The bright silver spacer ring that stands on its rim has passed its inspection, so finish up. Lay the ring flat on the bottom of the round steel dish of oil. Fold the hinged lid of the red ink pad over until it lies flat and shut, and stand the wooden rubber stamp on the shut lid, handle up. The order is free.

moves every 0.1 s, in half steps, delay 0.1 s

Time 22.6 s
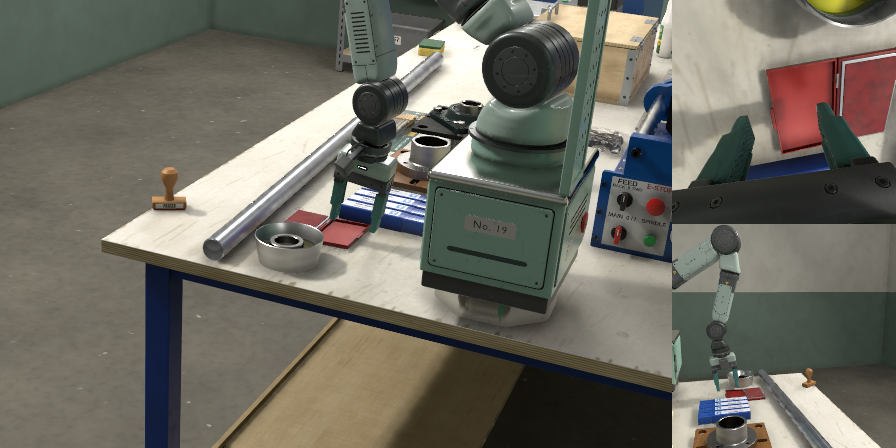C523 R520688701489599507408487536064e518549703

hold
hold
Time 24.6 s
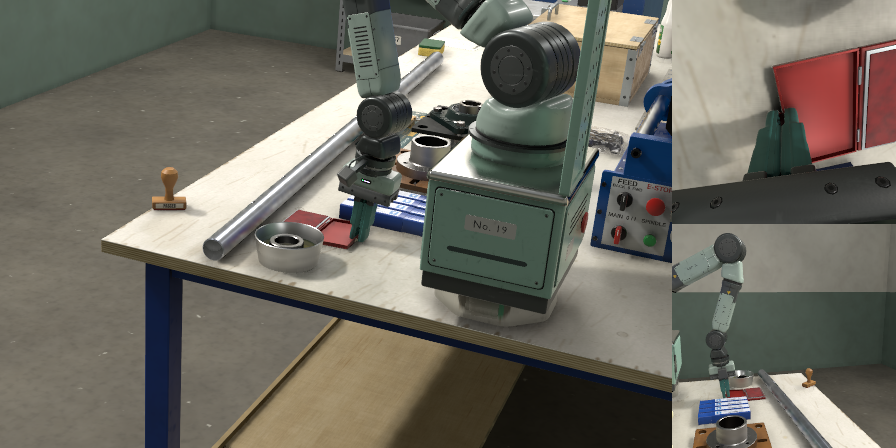C523 R522695701489599504408488538005e516556708

R498482501489500472500
R496476502485500465500
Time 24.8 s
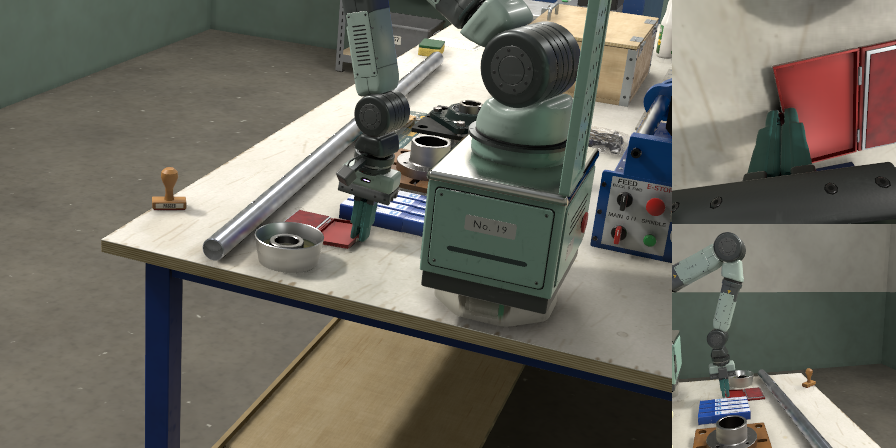C523 R522694701497600502408496538005e516553705

R496474502484500463500
R494476501485500465500
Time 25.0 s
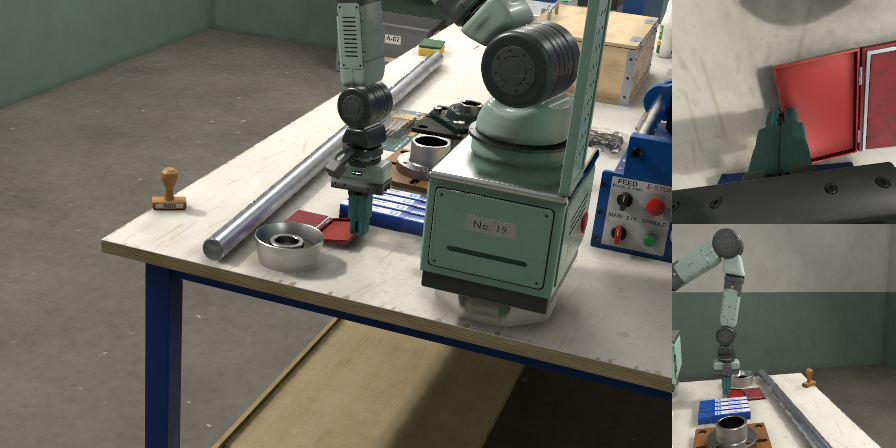C523 R521691701510599496408511538005e515551701

R494476501485500465500
R493476504487500464500
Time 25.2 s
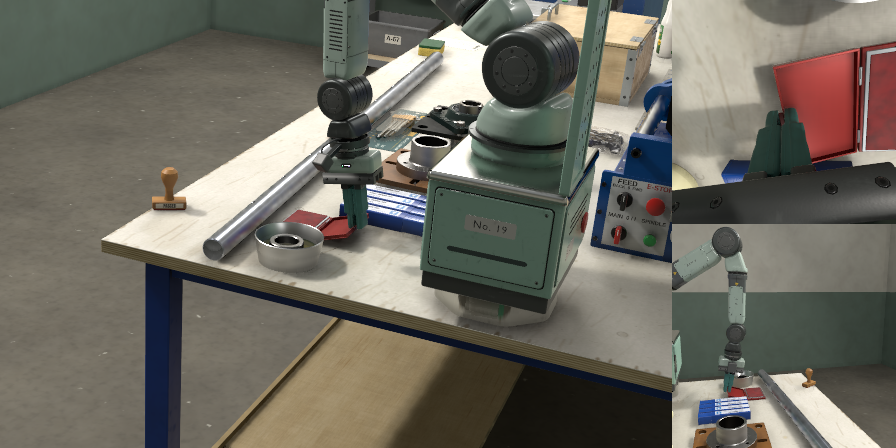C523 R521688701523597490411525537005e513551698

R491478504486500462500
R490480503484500463500e478532500
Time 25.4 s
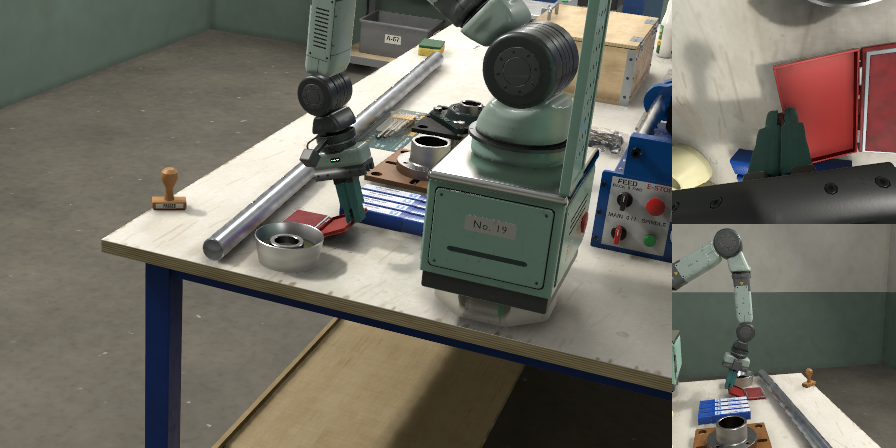C523 R520686702536592485415539536005e510553696

R488480503485500465500e478536506
R487480506485500465500
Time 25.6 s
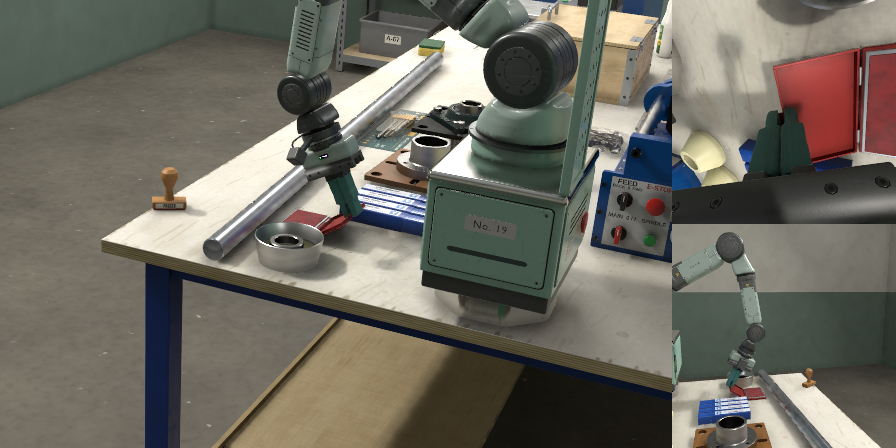C523 R518684702549585480422553533005e508557697

R486482507485500465500
R485484505484500463500
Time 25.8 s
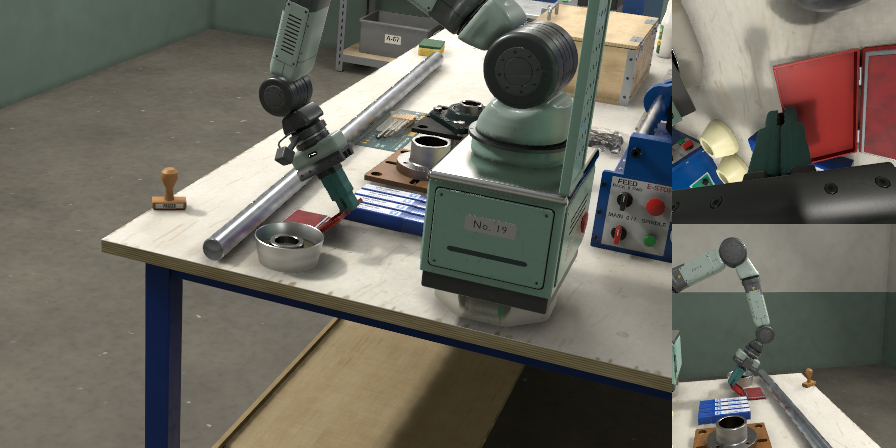C523 R517681703559577475429564530005e505562697

R485486505486500467500
R491492504492500479500
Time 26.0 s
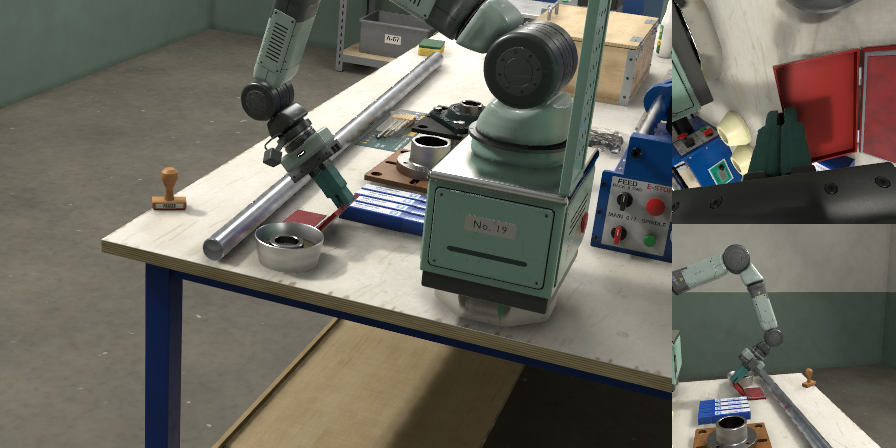C523 R515680704569566471439575525005e502569698

hold
hold
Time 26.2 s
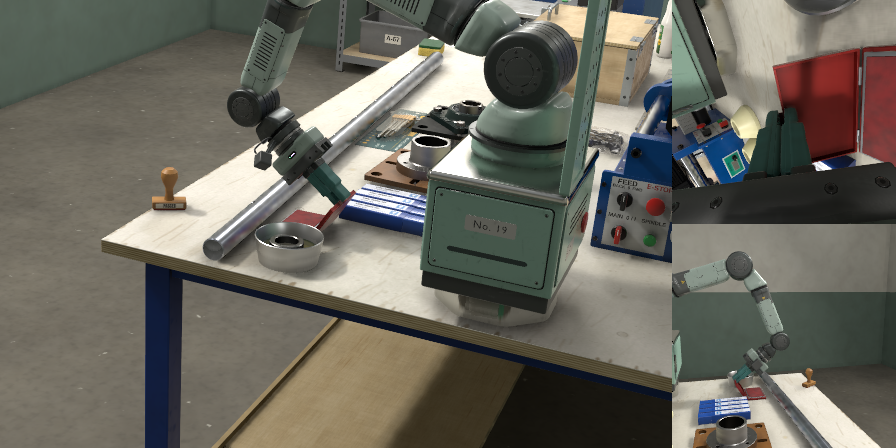C523 R514679704573562470443579524005e502571698

hold
R500500500500500500540
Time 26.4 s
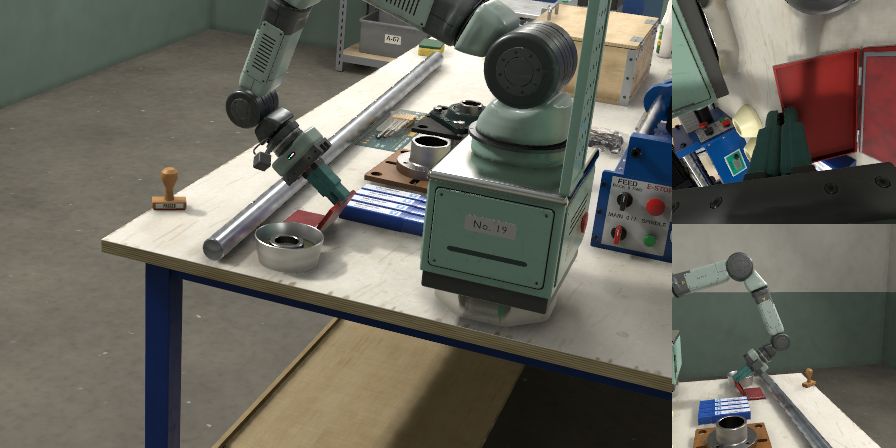C523 R514679704573562470443579524005e502571698

R500500500500500500540
R500500500500500500540
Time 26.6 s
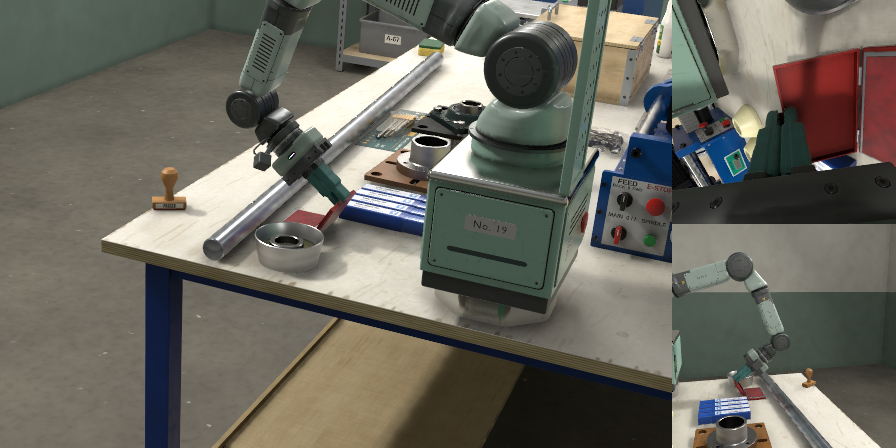C523 R514679704573561470443579524005e502571698

R500500500500500500540
R500500500500500500540
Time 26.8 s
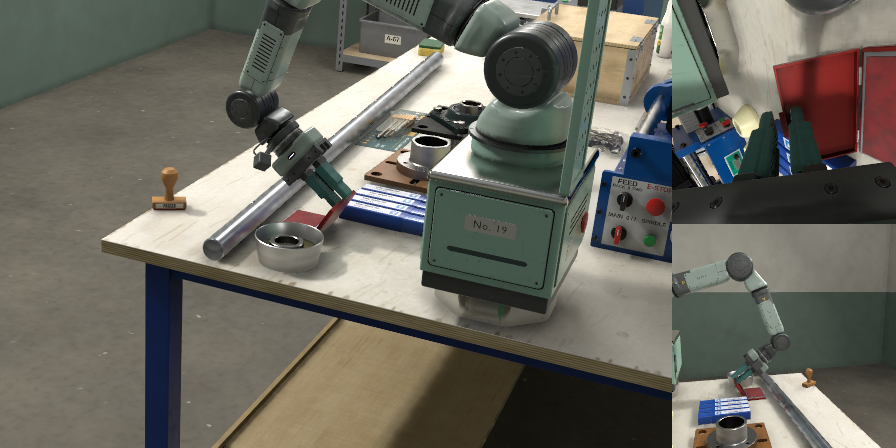C523 R514679704573561470443579524030e502571698

R500500500500500500526
hold
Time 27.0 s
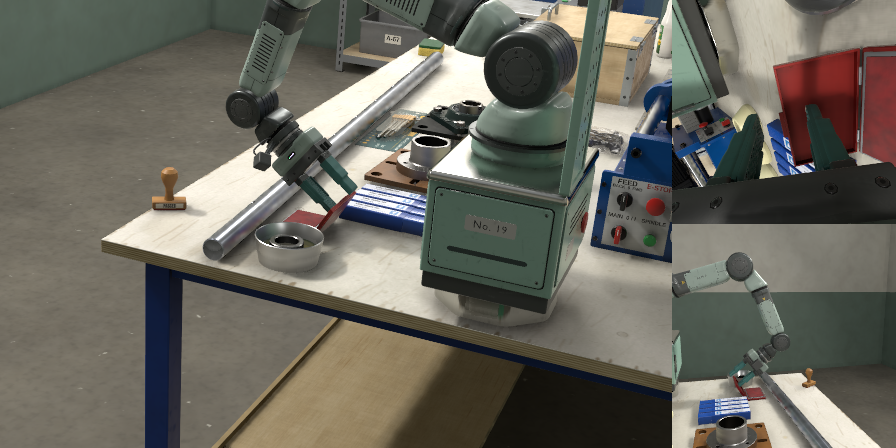C523 R514679704573561470443579524053e502571698

hold
R500502500504500507500
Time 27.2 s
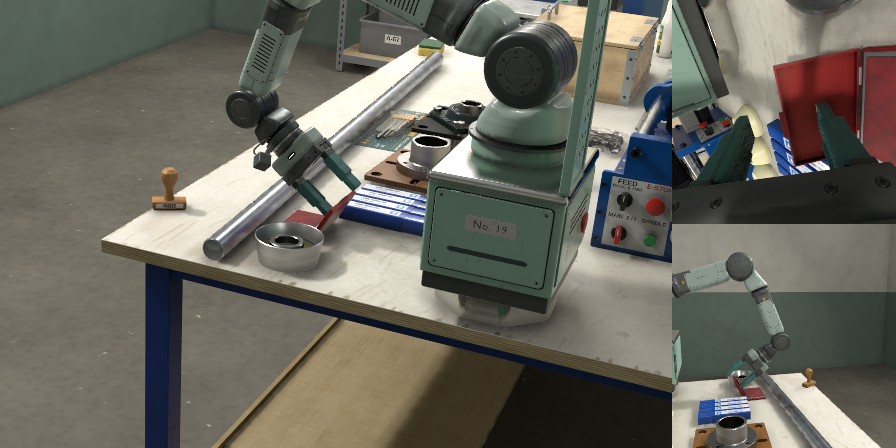C523 R514679704573561470443579524064e502571698

R496506502509500522500
R493506504514500533500
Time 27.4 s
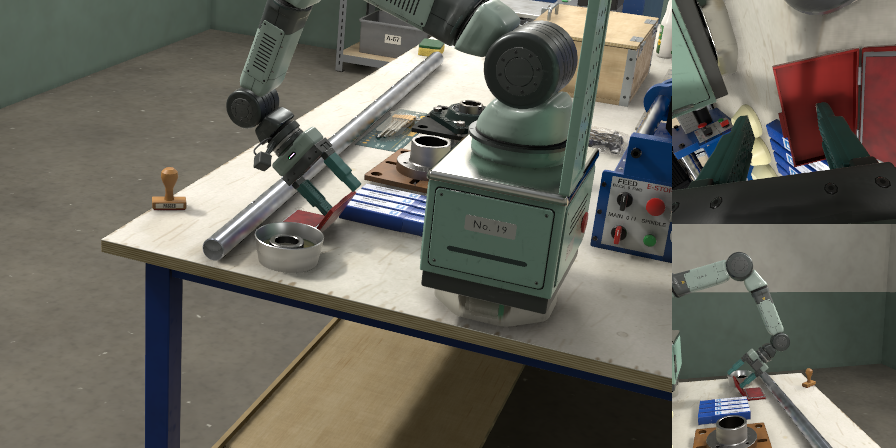C523 R514679704570565471440576525064e503567697

R493508504516500537500
R492508502515500535500
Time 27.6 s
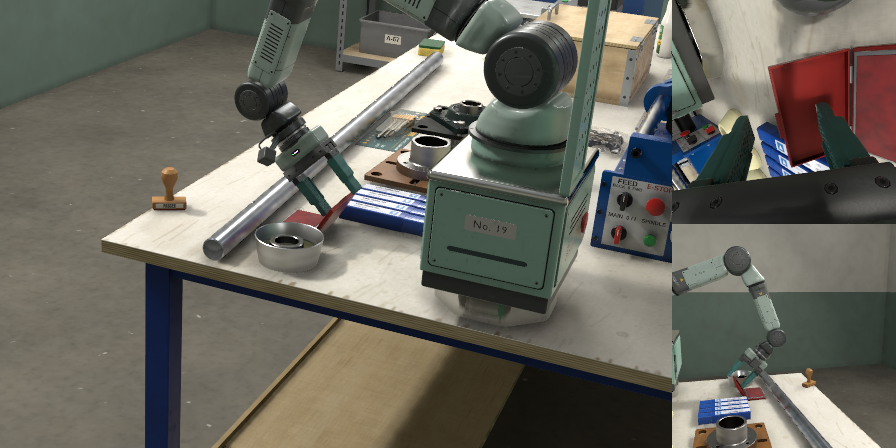C523 R513680705561576475430566529064e506561696

R490506503514500538500
R489506505514500538500
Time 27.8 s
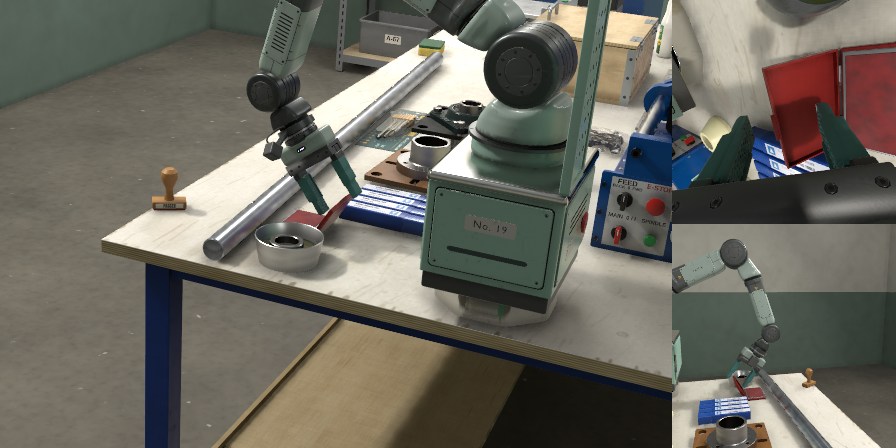C523 R512681705550584480422554533064e509555696

R491506504515500535500
R490506503515500535500
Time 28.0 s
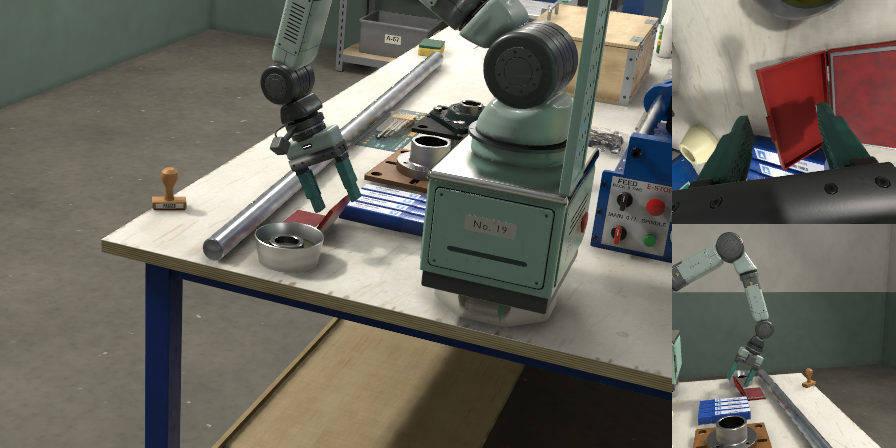C523 R511682705537591484416540535064e512551695

R489506505516500537500
R489504505516500537500
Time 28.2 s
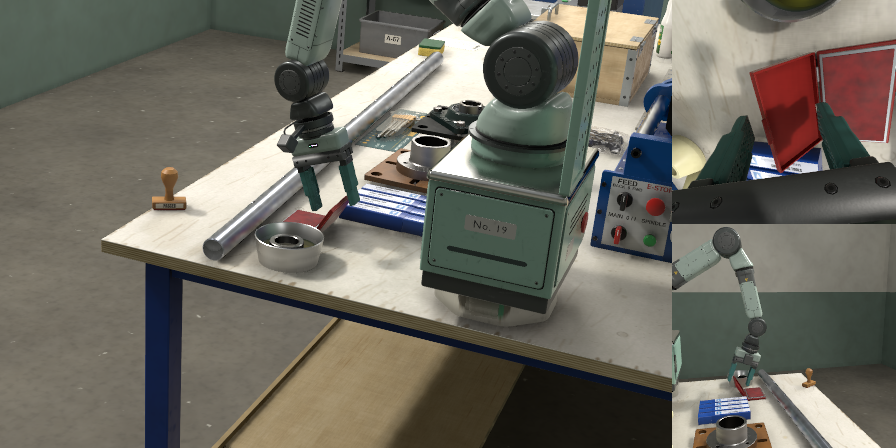C523 R510683706525596490411527537064e515547696

R489504505515500535500
R483496506515500535500
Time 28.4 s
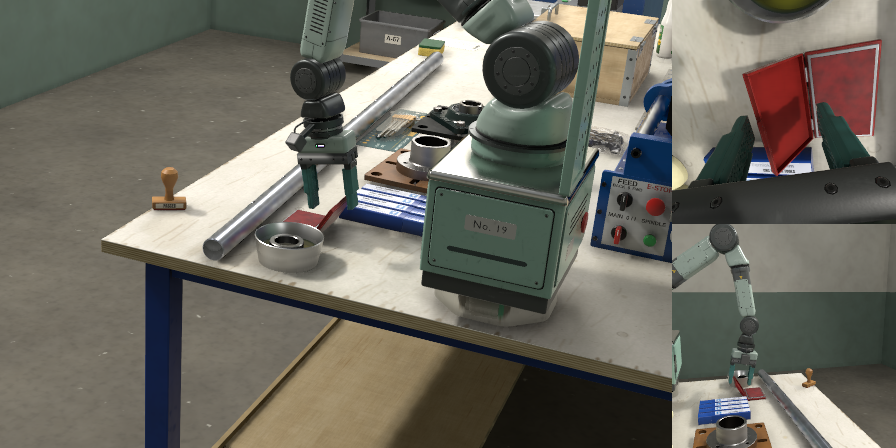C523 R509683706511599496408512538064e517545697

R470482512515500535500
R461474517514500538500
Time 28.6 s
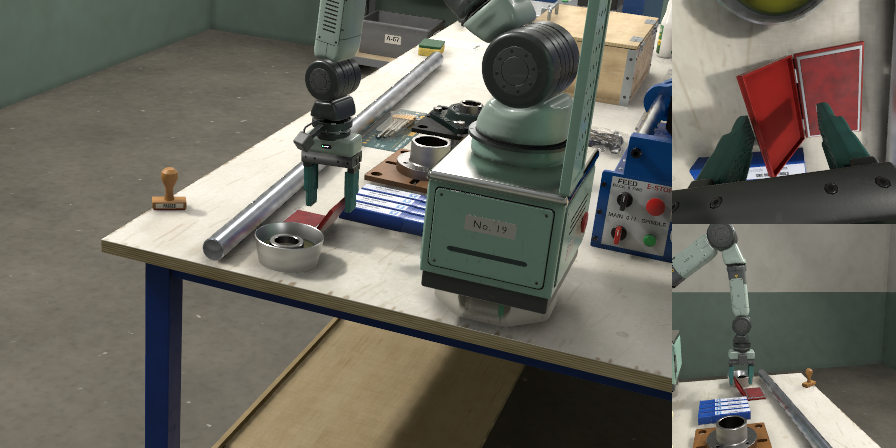C523 R507682707498600501408498538064e521542698

R458474518514500538500
R457478517515500535500
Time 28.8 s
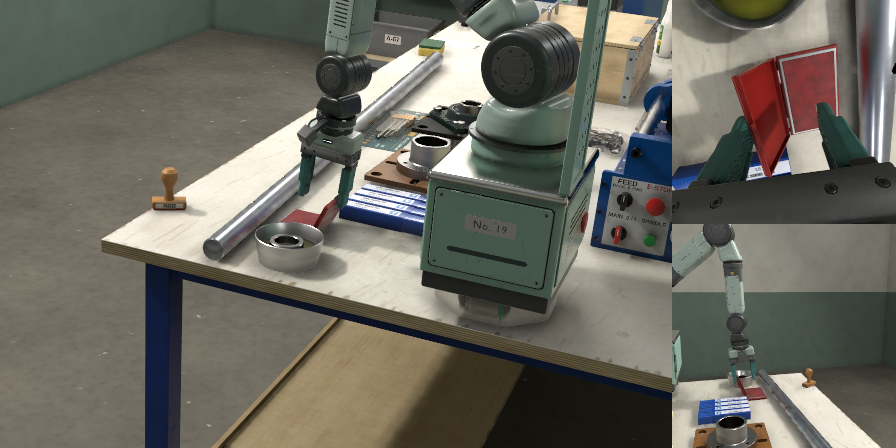C523 R503679709484598507409483538064e525541701

R455484518515500535500e509506518
R457494517514500533500e500518522
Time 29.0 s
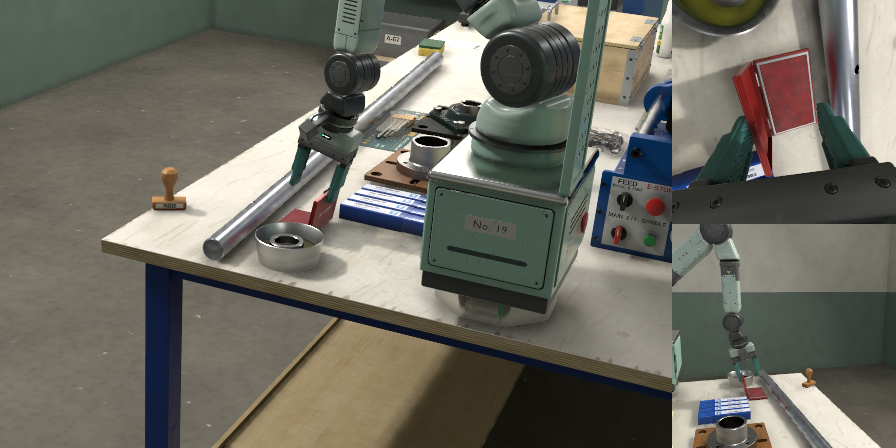C523 R498677711471595513412468537064e526541703

R457504517512500530500e493528526
R458514518508500521500e485532523
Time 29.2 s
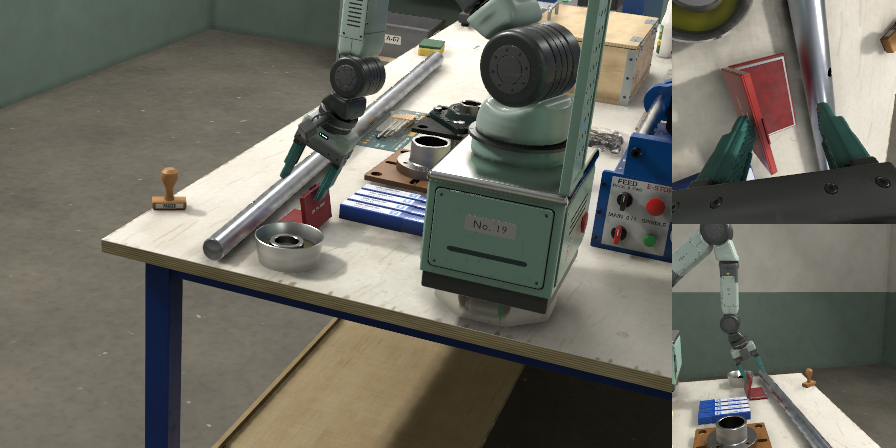C523 R493677713460590517417456535064e525544706

R460522518
R467526514
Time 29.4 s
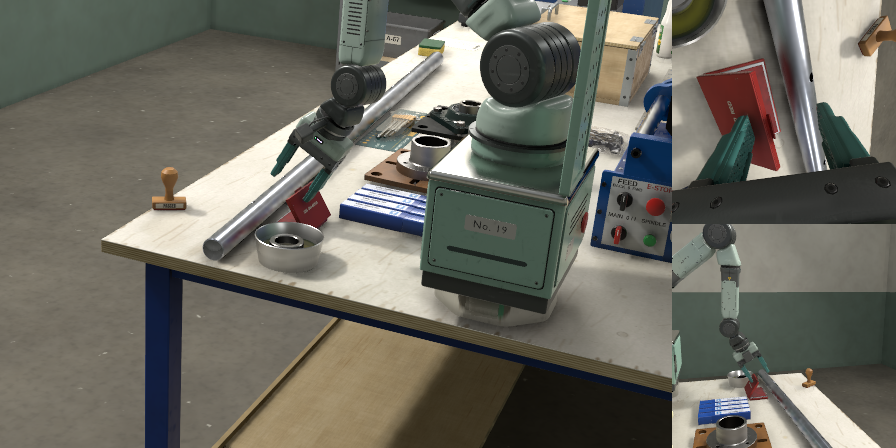C523 R488679715454587519420450534064e523547707

R472526511
R479526508
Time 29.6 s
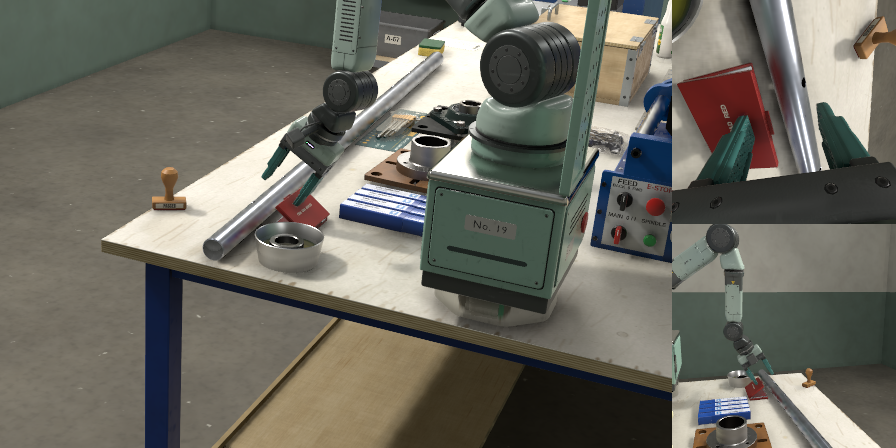C523 R485682716454587519420450534064e521550708

R485524505
R491522504
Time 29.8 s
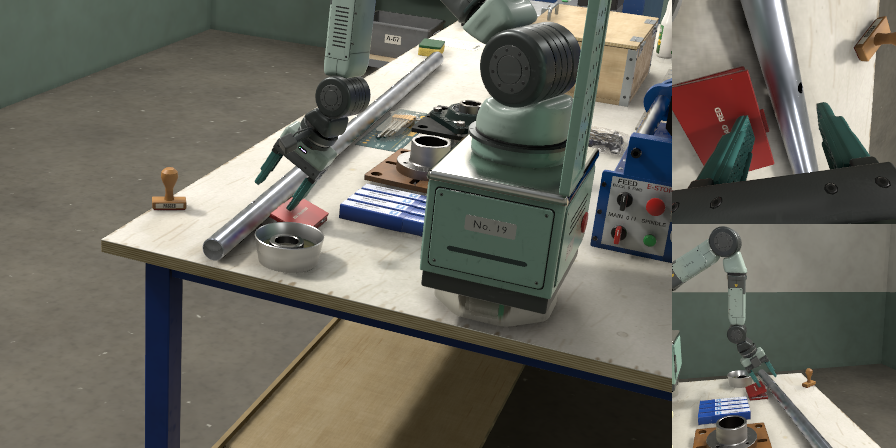C523 R483684717454587519420450534064e520553709

R495520503
R498516501
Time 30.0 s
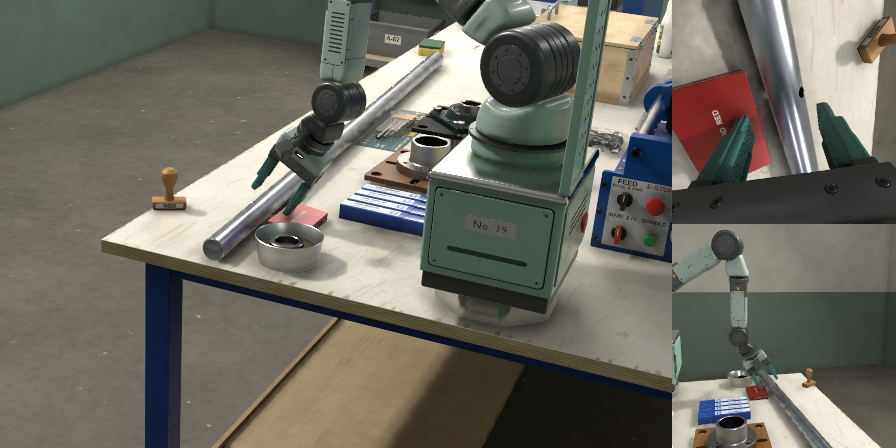C523 R482687718454587519420450534063e519555710

hold
hold
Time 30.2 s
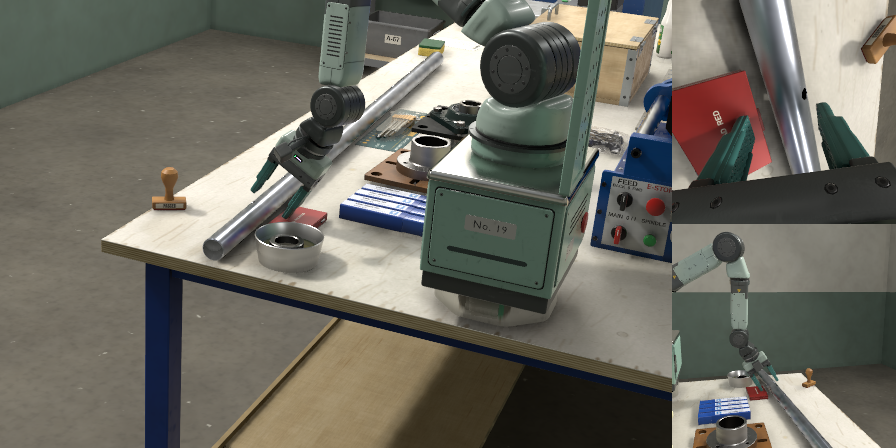C523 R482687718454587519420451533063e518555710

R500494500504490500500
R498484501510482497500
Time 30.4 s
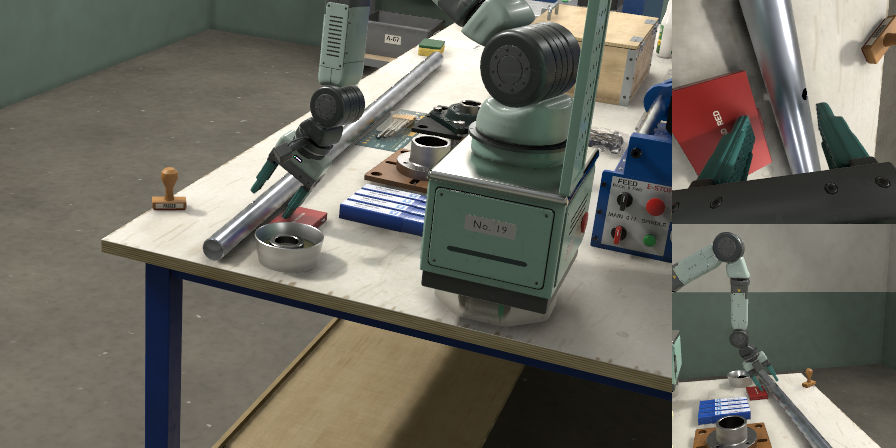C523 R482687718454587519419451533063e519555709

R494476501513476494500
R487472502516470492500
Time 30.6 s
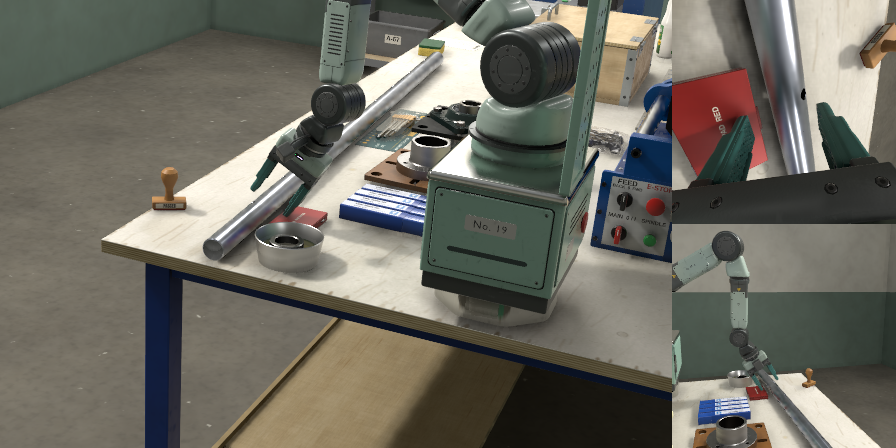C523 R481685718454587519416451524064e518552707

R478476504516468492500
R470484503516468492500
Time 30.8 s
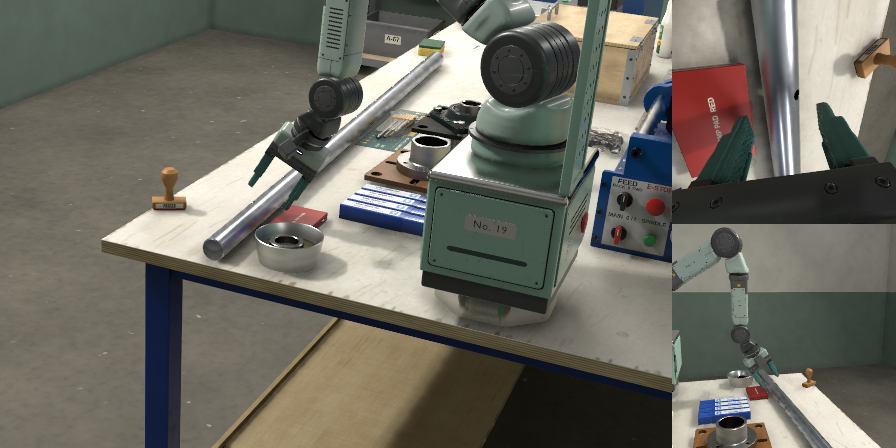C523 R480682718455587519413452510064e518550704

R468486502516468492500
R466486503516468492500
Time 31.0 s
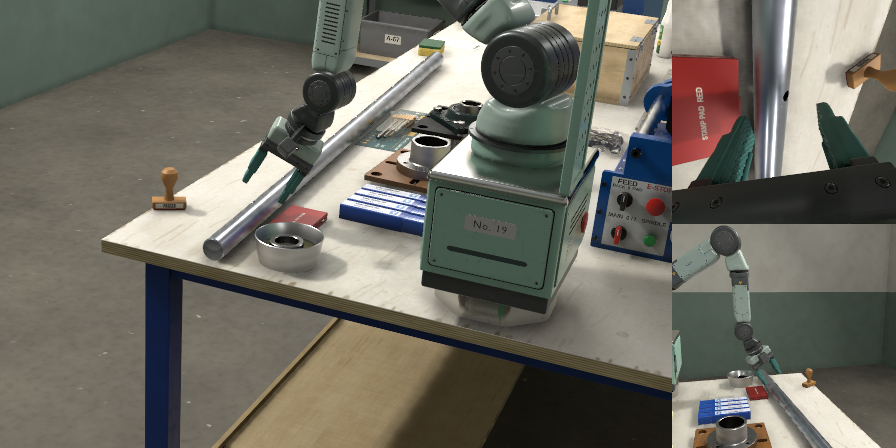C523 R476681718455587519411455496064e516549700

R464488504516468492500
R463490507516468492500
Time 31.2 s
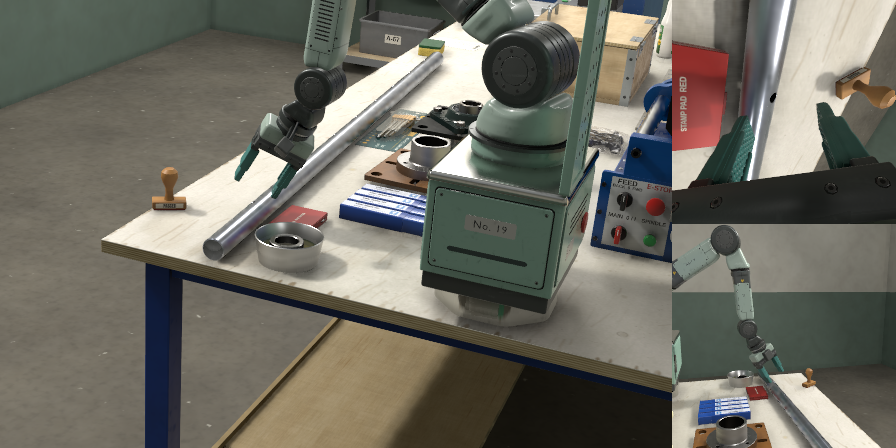C523 R472679719455588518411458483064e515548698

R462492505516470492500
R462492505516470492500
